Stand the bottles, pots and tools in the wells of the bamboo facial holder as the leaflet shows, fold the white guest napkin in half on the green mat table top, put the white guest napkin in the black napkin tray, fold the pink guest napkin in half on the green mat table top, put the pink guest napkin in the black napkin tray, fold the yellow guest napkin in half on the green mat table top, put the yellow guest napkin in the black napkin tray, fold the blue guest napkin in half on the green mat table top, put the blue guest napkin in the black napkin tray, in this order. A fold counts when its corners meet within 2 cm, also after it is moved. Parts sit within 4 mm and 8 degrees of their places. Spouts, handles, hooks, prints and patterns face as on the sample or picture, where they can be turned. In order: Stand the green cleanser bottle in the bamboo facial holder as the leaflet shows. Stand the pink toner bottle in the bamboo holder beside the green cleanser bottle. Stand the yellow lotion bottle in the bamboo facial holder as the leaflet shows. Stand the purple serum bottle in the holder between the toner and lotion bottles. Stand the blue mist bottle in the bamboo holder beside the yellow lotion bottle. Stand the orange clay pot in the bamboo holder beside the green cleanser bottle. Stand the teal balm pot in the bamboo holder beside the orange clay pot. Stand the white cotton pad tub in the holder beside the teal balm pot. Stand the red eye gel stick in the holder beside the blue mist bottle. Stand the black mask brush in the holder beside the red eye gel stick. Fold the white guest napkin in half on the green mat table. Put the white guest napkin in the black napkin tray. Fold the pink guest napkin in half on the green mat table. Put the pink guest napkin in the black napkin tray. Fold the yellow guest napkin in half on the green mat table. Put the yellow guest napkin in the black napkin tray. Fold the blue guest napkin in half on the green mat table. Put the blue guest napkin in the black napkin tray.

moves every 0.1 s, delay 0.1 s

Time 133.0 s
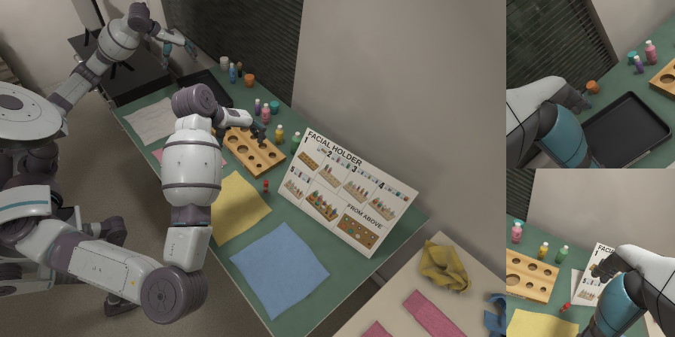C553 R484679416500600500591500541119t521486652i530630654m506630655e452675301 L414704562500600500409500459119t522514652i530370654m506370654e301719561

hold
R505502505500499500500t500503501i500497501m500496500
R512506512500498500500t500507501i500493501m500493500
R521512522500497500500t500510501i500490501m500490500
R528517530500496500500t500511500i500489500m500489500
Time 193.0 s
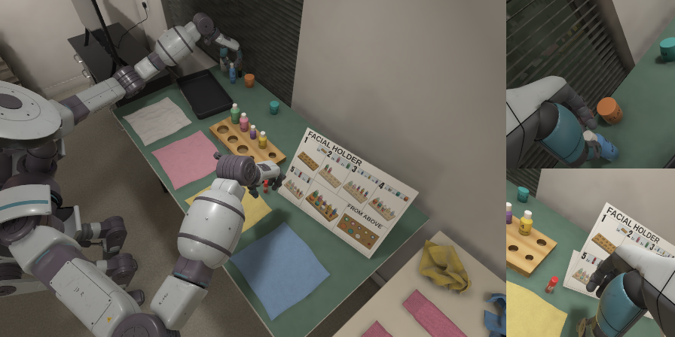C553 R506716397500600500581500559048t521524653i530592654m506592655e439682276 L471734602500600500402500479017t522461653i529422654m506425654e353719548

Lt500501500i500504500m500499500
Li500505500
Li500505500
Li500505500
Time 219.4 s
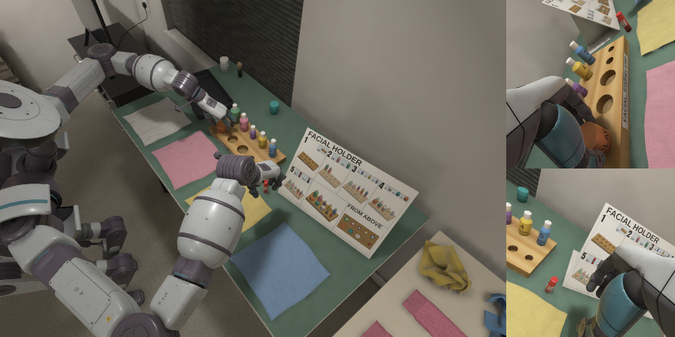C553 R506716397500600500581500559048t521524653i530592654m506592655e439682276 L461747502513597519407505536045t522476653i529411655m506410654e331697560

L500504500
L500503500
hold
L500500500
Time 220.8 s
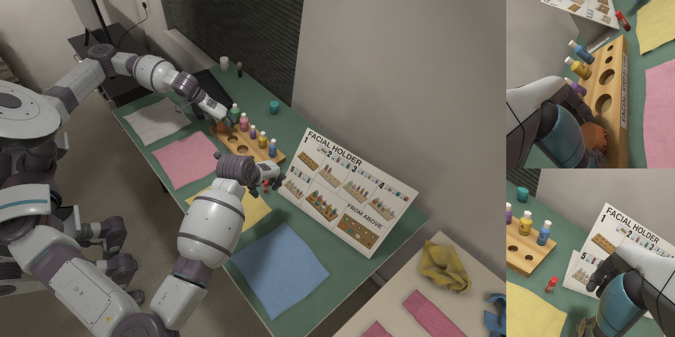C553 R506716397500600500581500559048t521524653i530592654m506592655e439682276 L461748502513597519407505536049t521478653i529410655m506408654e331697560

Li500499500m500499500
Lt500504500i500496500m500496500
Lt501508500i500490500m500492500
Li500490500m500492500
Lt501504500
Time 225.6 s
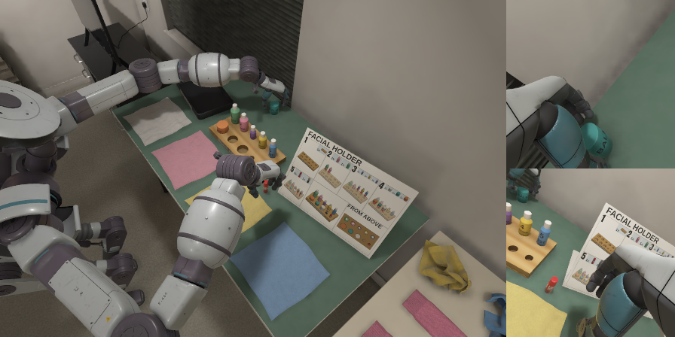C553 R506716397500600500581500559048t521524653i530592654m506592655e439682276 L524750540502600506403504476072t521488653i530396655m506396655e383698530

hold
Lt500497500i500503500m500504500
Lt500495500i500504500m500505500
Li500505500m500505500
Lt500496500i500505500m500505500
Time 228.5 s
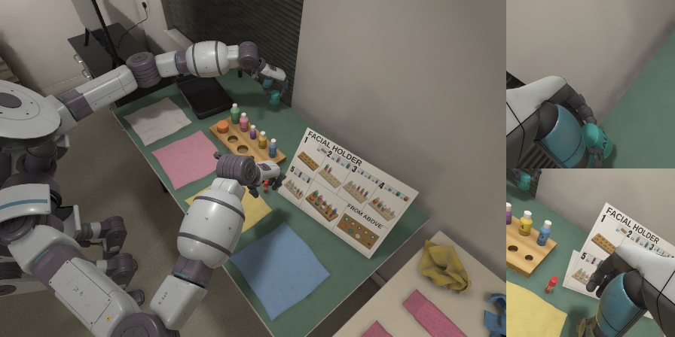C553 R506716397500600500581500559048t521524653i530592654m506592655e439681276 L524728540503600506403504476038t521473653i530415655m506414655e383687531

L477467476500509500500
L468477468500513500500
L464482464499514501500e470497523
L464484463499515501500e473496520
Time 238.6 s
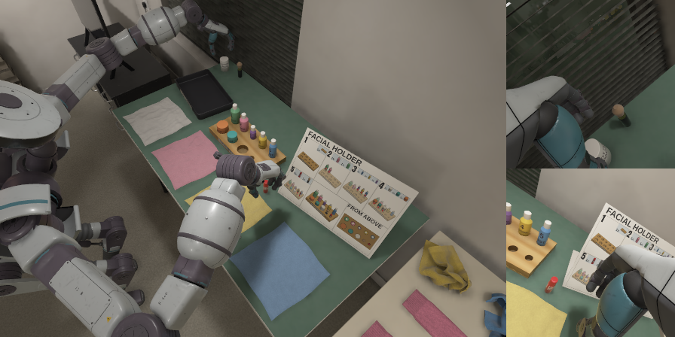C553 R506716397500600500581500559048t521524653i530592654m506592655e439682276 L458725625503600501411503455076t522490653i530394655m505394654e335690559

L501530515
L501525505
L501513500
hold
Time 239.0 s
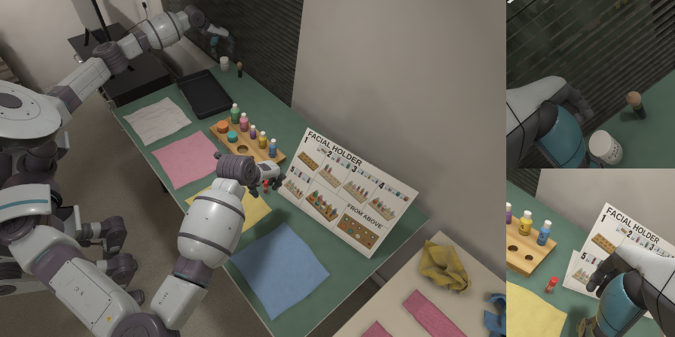C553 R506716397500600500581500559048t521524653i530592654m506592655e439682276 L458737633503600501413503451076t522490653i530394655m505394654e339694557

hold
hold
L501508500
L501516501
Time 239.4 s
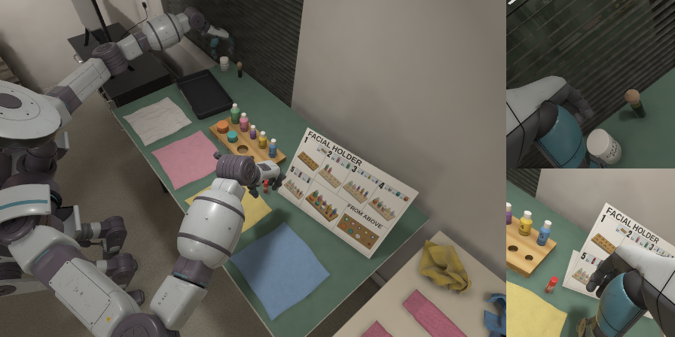C553 R506716397500600500581500559048t521524653i530592654m506592655e439682276 L458737633503600502413504451076t522490653i530394655m505394654e339695557

L501520501
L501518500
L501516499e499504500
L501512500
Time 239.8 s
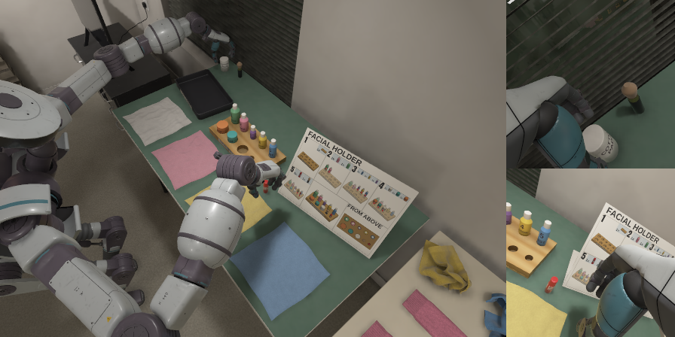C553 R506716397500600500581500559048t521524653i530592654m506592655e439682276 L458744633503600502413503451076t522490653i530394655m505394654e339698557

L500506500
hold
hold
hold
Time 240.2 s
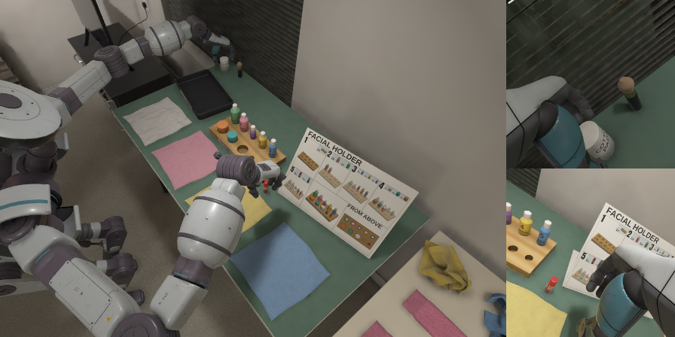C553 R506716397500600500581500559048t521524653i530592654m506592655e439682276 L458747633503600502413504451076t522490653i530394655m505394654e339698557

Lt500495500i500503500m500503500
Lt500493500i500505500m500505500
hold
Lt500495500i500505500m500505500
Lt500496500i500505500m500505500
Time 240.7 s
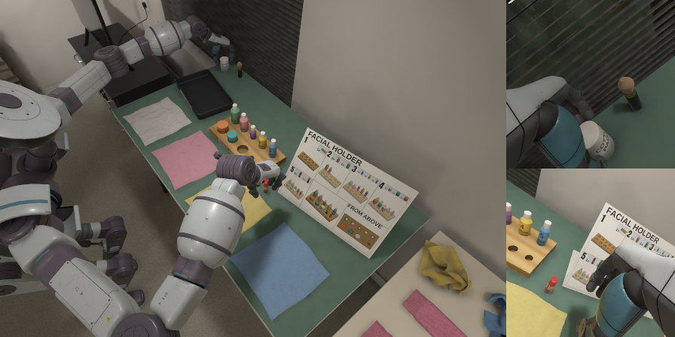C553 R506716397500600500581500559048t521524653i530592654m506592655e439682276 L458747633503600502413504451065t522484653i530399655m505398654e339698557

Li500505500m500505500
Lt499497500i500505500m500505500
Lt499497500i500505500m500505500
Lt500496500i500505500m500505500
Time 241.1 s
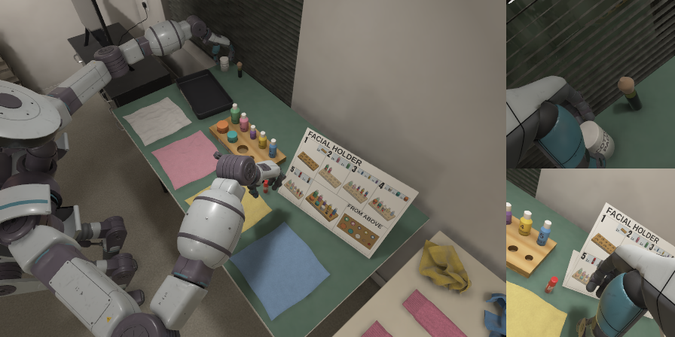C553 R506716397500600500581500559048t521524653i530592654m506592655e439682276 L458747633503600502413504451054t521480653i530405655m506405654e339698557

Lt500496500i500505500m500505500
Lt500496500i500505500m500505500
Lt500496500i500505500m500505500
Lt500496500i500506500m500505500
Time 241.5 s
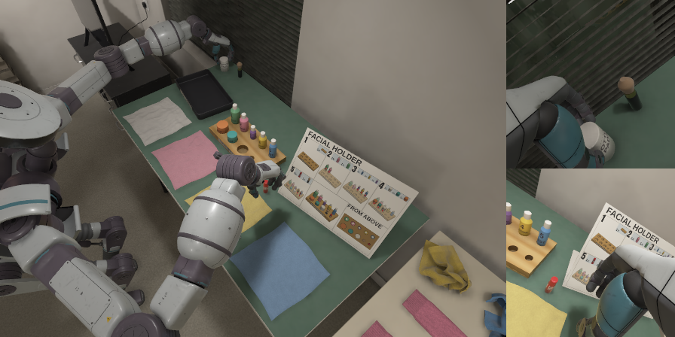C553 R506716397500600500581500559048t521524653i530592654m506592655e439682276 L458747633503600502413504451045t521476653i530411655m506411654e339698557

Lt500499500i500501500m501500500
Lt500494499i500503499m500501499
Lt501488498i500506498m500502499
Lt501485497i500509498m500504499
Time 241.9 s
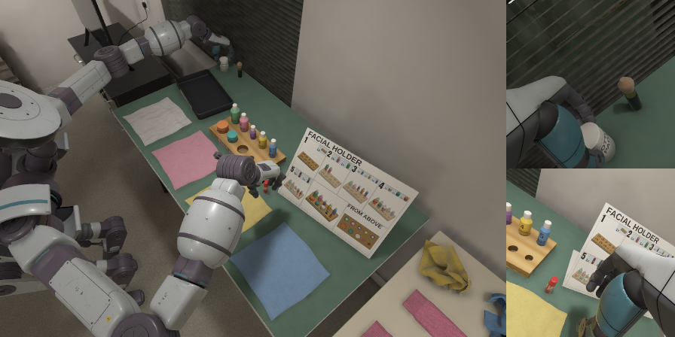C553 R506716397500600500581500559048t521524653i530592654m506592655e439682276 L458747633503600502413504451042t521475653i530412655m506412654e339698557

hold
Lt501486498i499510498m500506499
hold
hold
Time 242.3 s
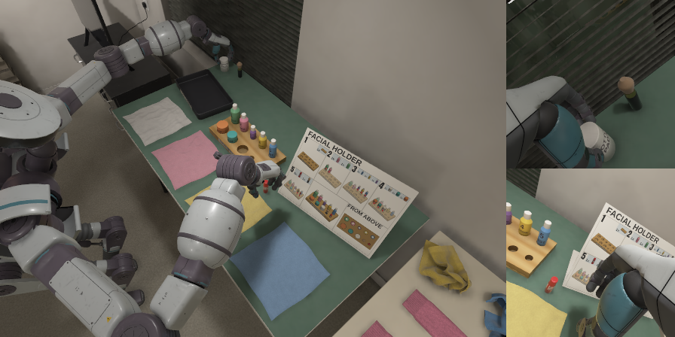C553 R506716397500600500581500559048t521524653i530592654m506592655e439682276 L458747633503600502413504451041t521474653i530413654m505413654e339698557

L500488500
L500475500
L500459497
L499453491
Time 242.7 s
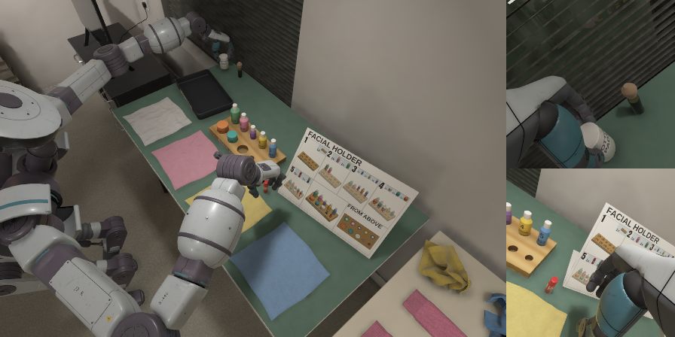C553 R506716397500600500581500559048t521524653i530592654m506592655e439682276 L458740633503600502413504451041t521474653i530413654m505413654e339696557

L497462475500503500500e480485506
L495479459500507500500e467494509
L494492449500509500500e464500510
L494497446499510500500e466504507
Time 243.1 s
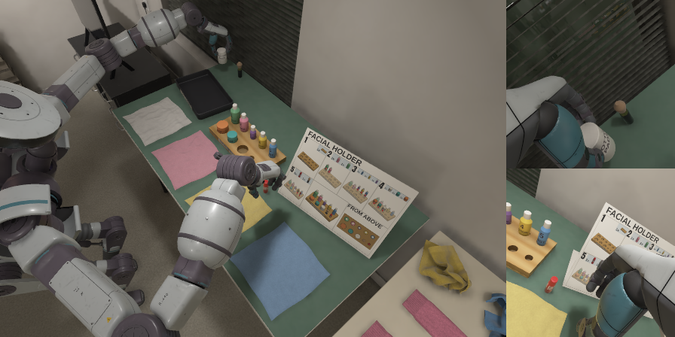C553 R506716397500600500581500559048t521524653i530592654m506592655e439682276 L457727621504600502410504457041t521474653i530413654m505413654e332691560

L494498445499510500500e471503506
L494498444499510500500e476502505
L494498444499509500500e479501504
L495498444498509500500e481501502
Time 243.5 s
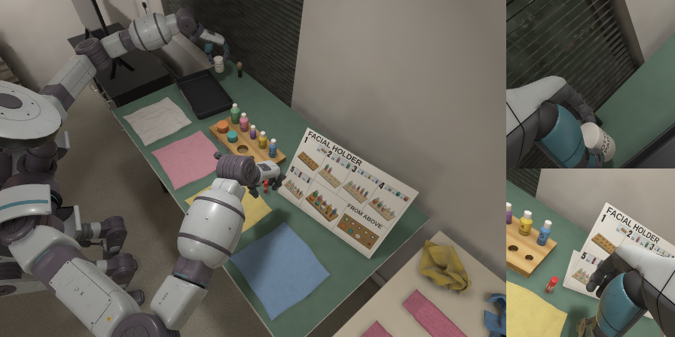C553 R506716397500600500581500559048t521524653i530592654m506592655e439682276 L454726599504600502405505469041t521474653i530413654m505413654e319692563

L495498445498510501500e484501501
L495497445499510501500e487500501
L494499444499510501500e489500501
L495498444499509500500e490499501
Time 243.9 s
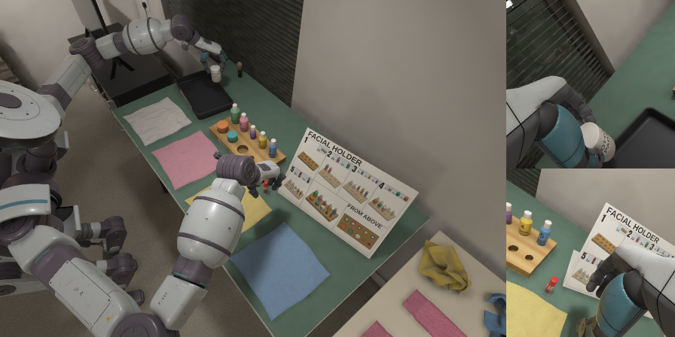C553 R506716397500600500581500559048t521524653i530592654m506592655e439682276 L451725577504600502402504481041t521474653i530413654m505413654e312692563

L495498444499509500500
L495499444499510500500
L497497444499510500500
L499498444499510501500
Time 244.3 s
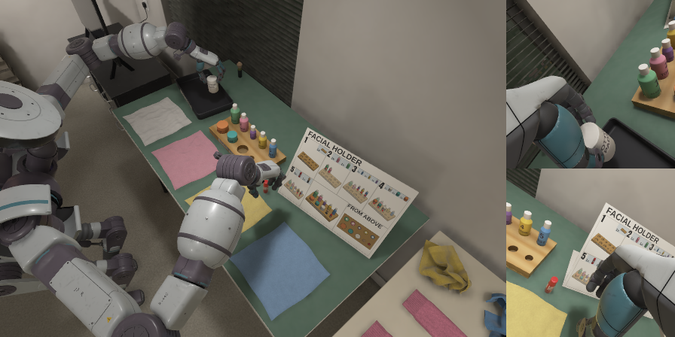C553 R506716397500600500581500559048t521524653i530592654m506592655e439682276 L449724552505600501400505496041t521474653i530413654m505413654e309692564

L502498444499509501500e511498499
L505499445499509501500e513497499
L509499445499510500500e520498498
L512499446499510500500e525500497
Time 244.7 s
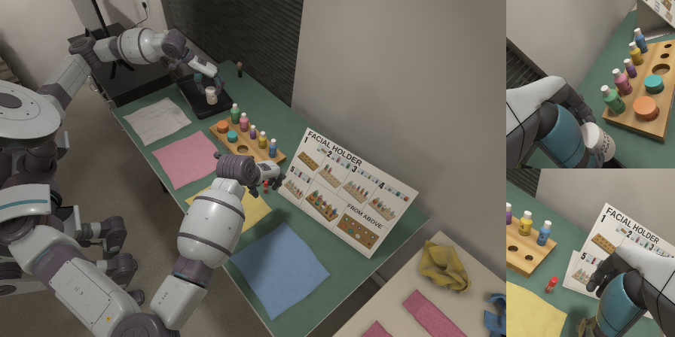C553 R506716397500600500581500559048t521524653i530592654m506592655e439682276 L450723529504600500400504509041t521474653i530413654m505413654e314692563

L515499447499509500500e529500496
L517499448499509500500e531500495
L520500449499509500500e536501493
L522499449500509500500e540500491
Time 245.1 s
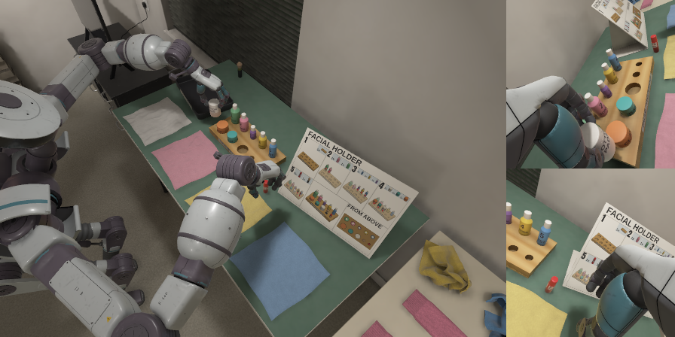C553 R506716397500600500581500559048t521524653i530592654m506592655e439681276 L456723508504600499402504522041t521474653i530413654m505413654e327692561

L523500449500510500500e542500489
L525500450500510500500e541500488
L528501453499509500500e543500485
L531503456499509500500e544502483
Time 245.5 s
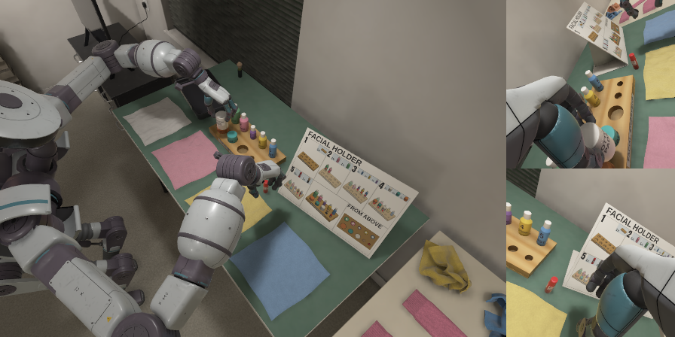C553 R506716397500600500581500559048t521524653i530592654m506592655e439682276 L465723490503600499406503533041t521474653i530413654m505413654e340692557

L538505463500509499500e547503479
L542509470500509499500e545505478
L537518479500507499500
L526526487500504500500
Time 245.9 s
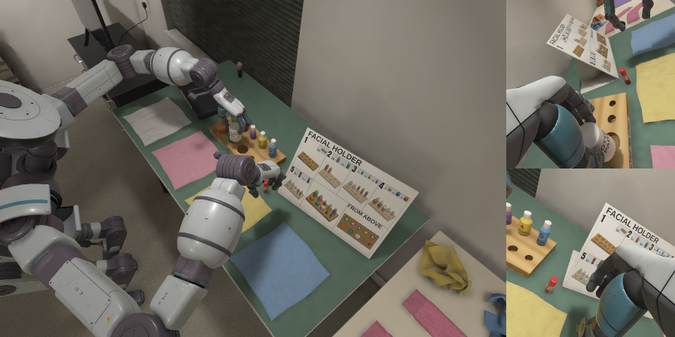C553 R506716397500600500581500559048t521524653i530592654m506592655e439682276 L480725475503600498411503545041t521474653i530413654m505413654e358692549

L514527494
L505522499t500485497
L500513500
L499505501
